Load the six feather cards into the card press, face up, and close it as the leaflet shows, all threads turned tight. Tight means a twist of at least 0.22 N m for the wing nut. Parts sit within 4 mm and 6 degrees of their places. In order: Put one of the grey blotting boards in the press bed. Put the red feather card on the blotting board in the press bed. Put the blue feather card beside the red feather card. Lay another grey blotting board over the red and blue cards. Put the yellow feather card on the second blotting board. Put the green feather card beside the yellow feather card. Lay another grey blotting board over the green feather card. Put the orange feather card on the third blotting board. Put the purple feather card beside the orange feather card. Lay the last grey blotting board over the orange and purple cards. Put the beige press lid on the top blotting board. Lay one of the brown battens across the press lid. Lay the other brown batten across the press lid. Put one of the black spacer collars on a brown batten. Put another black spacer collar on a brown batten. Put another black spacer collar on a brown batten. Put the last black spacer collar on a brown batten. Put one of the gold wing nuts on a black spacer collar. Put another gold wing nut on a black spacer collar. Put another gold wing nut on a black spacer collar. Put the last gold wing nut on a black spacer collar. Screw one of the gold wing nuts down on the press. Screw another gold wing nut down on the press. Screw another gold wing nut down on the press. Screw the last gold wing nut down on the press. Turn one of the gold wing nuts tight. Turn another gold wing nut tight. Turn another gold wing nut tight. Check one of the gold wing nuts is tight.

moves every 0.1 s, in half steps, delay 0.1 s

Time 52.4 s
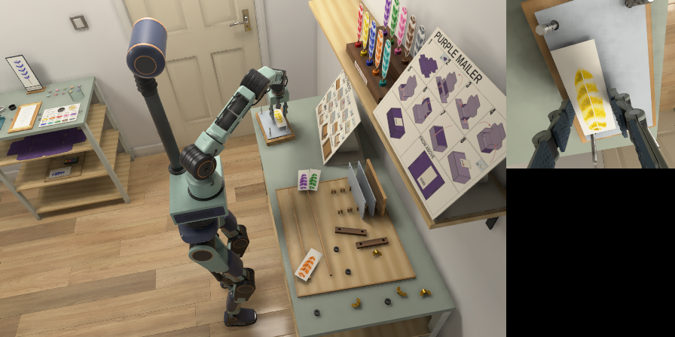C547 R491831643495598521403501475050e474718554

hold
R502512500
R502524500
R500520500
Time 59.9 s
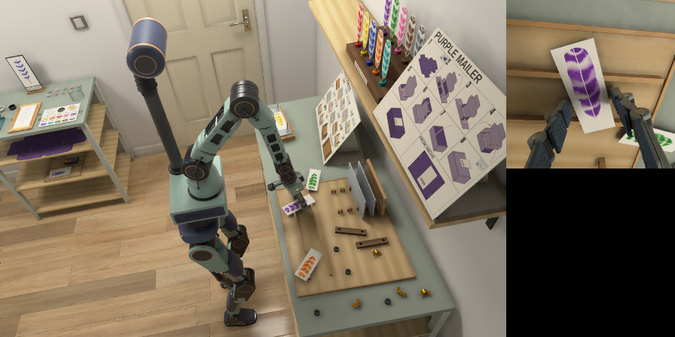C547 R510840508521597509453502588058e471688494

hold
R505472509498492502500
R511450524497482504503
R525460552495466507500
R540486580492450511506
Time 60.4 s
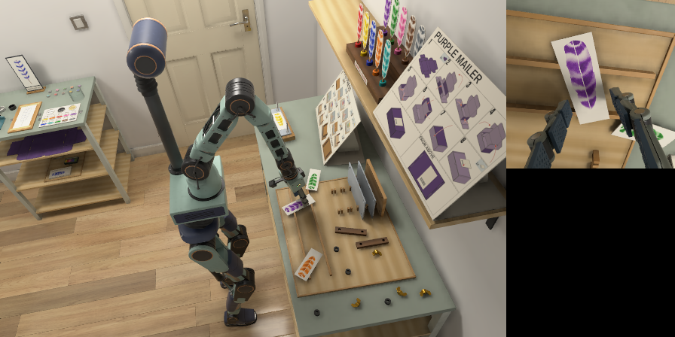C547 R511835510519598509447502585059e466685493

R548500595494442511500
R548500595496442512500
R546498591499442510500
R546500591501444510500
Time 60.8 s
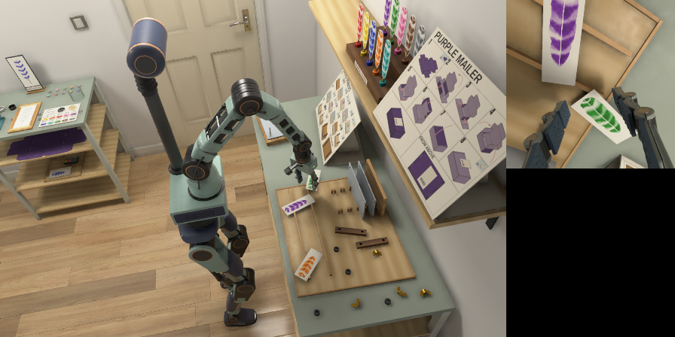C547 R521833529507599510418500557065e474690497

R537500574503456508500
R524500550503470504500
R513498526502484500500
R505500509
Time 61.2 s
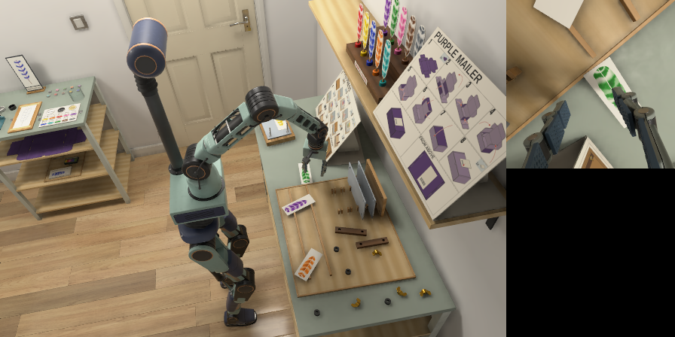C547 R529832545496599511404494526065e484700499

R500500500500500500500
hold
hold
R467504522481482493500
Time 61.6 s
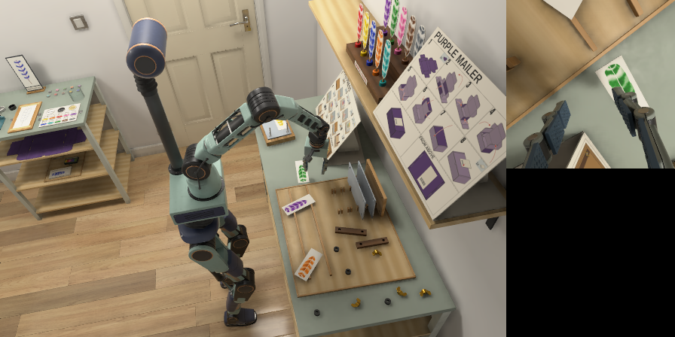C547 R529832546496599511403493524065e484700500

R438508544463464489500
R430506555459460488500
R444504539465468491500
R469500520478480495500
